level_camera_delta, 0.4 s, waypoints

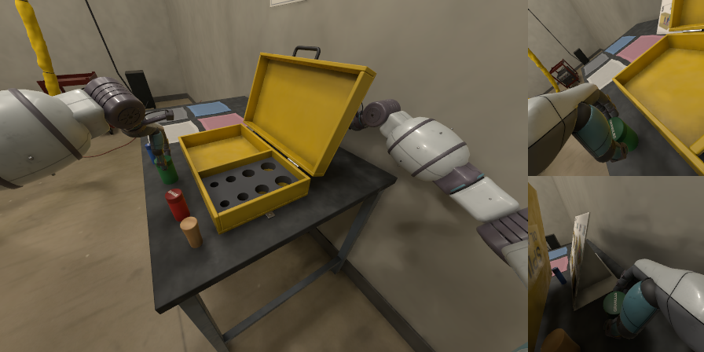R 254 354 749, -65 74 15, 23 0 97, 61, tips 22 18 153, 30 100 155, 6 99 154. L -349 341 534, 0 100 1, 35 1 -94, 59, tips 22 -19 153, 30 -98 155, 6 -99 155. Base. Head -22 38. Camera 438, 0 62 79, 100 0 0

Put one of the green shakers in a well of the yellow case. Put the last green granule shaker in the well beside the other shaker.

R500500500500500500476t500504500i500489500m500494500 L500500500500500500476t500492500i500508500m500505500
